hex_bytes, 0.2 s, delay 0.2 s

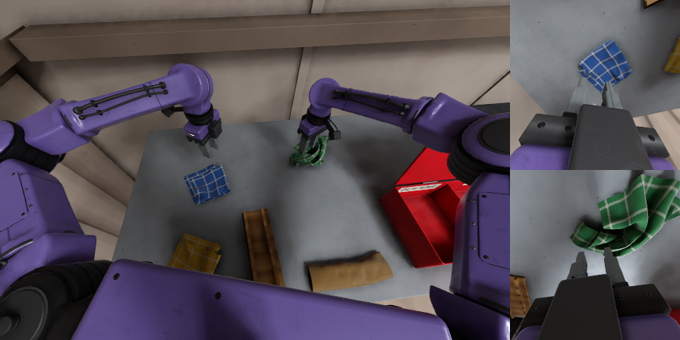R 192 505 448, 0 100 0, 82 0 57, 32. L -136 429 366, 0 100 0, -40 0 -92, 30. Base. Head 9 56. Camera 601, 0 83 56, 100 0 0

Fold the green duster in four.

8BF8728878037FB995AA0800800800800800800AF8800800800800800
